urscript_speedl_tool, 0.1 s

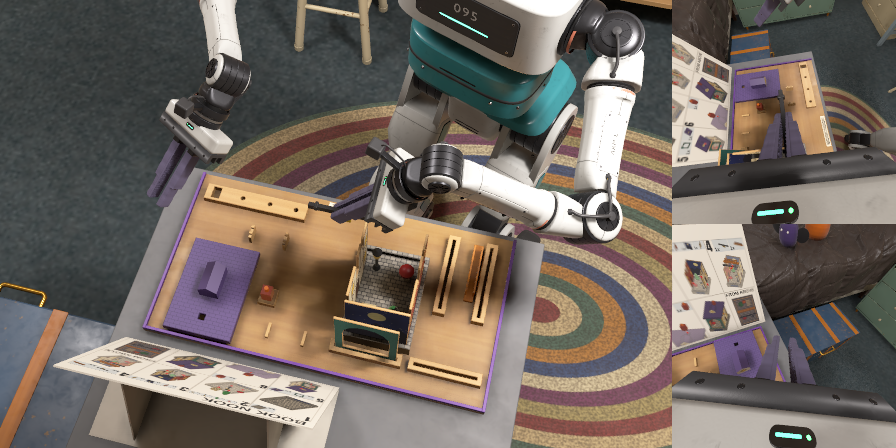R -343 1337 784, -53 67 -52, -70 0 72, 18. L -17 1316 734, -60 79 15, 25 0 97, 7. Base. Camera 1550, -2 88 48, 100 2 0

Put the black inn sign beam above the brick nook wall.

speedl(in_tool([0.000, 0.000, 0.000, 0.00, 0.00, 0.00]), a=5) # right
rq_move(220) # right
speedl(in_tool([-0.201, -0.027, -0.087, 0.02, 0.00, -0.02]), a=5) # left
rq_move(254) # left
set_base([0.000, 0.000, 0.00])
